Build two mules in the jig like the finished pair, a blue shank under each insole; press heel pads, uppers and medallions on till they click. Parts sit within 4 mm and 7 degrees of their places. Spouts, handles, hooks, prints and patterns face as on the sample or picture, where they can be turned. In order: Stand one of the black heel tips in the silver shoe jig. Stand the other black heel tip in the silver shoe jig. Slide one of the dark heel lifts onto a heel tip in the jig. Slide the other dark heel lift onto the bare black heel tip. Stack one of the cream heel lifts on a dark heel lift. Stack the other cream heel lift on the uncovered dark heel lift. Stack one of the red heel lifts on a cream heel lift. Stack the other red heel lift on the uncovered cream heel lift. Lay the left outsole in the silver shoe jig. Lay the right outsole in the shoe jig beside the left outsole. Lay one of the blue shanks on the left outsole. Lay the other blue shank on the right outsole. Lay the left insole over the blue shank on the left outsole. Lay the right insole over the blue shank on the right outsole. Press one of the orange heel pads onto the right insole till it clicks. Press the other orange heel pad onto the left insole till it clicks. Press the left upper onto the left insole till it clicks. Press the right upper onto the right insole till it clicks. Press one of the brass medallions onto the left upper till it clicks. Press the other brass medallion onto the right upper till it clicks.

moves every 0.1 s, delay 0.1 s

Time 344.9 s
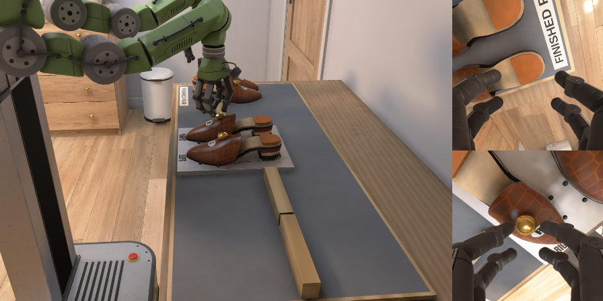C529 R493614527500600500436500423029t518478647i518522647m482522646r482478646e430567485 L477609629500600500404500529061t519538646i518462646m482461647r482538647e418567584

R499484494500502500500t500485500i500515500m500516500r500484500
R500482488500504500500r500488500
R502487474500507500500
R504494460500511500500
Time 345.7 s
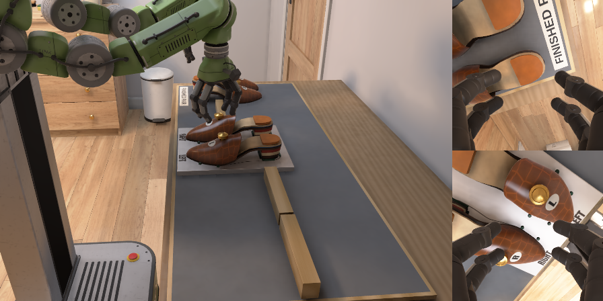C529 R496607502500600501419501442059t518462647i518537646m482538646r482462646e426566477 L477609629500600500404500529061t519538646i518462646m482461647r482538647e419567584

R506501439499518500500e498505487 L499499500
R506502439499518500500e500503488
R506502439499518500500e504502488 Le501499500
R506503441499517500500
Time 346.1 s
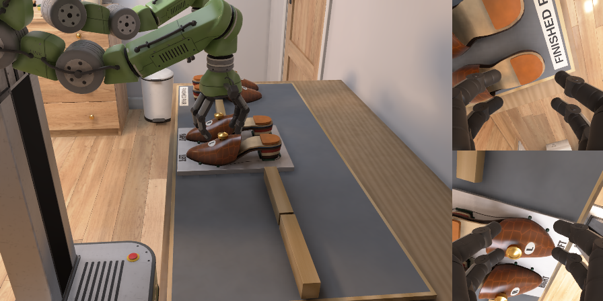C529 R498608477500600501407500464059t518462647i518538646m482538646r482462646e425567471 L477608629500600500404500529061t519538646i518462646m482461647r482538647e419567584

R505503447499515500500
R504503457499513500500
R502502472499508500500
R501501485499504500500
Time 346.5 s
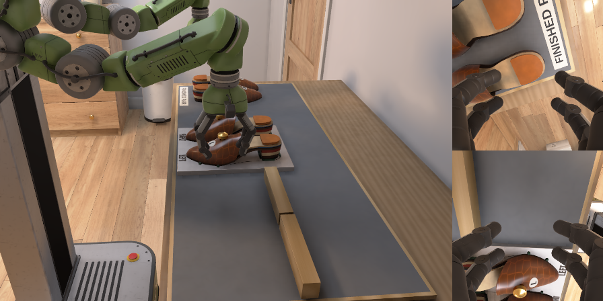C529 R501609457500600501401500484059t518462647i518538646m482538646r482462646e427568467 L478608629500600500404500529061t519538646i518462646m482461647r482538647e418567584

R499500494
hold
hold
hold
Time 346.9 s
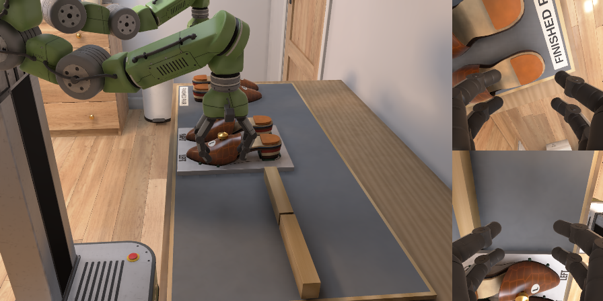C529 R501609455500600500401500486059t518462647i518538646m482538646r482462646e428568466 L477608629500600500404500529061t519538646i518462646m482461647r482538647e418567584

hold
hold
hold
hold
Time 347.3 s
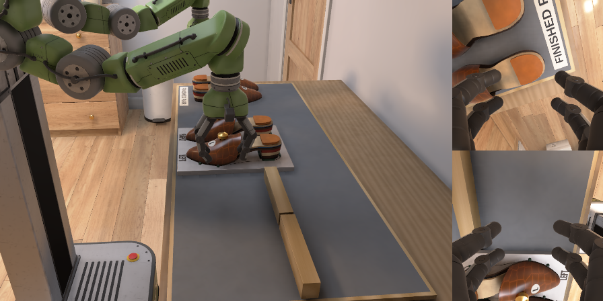C529 R501609455500600500401500486059t518462647i518538646m482538646r482462646e428568466 L477608629500600500404500529061t519538646i518462646m482461647r482538647e418567584

hold
hold
hold
hold
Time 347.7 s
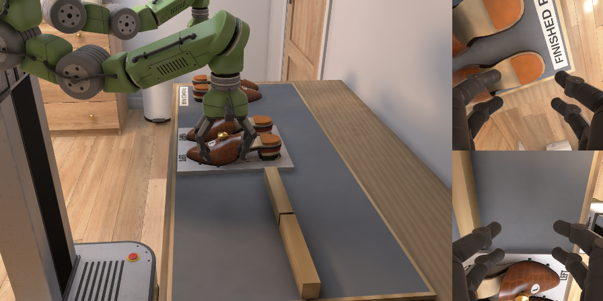C529 R501609455500600500401500486059t518462647i518538646m482538646r482462646e428568466 L477608629500600500404500529061t519538646i518462646m482461647r482538647e418567584

done
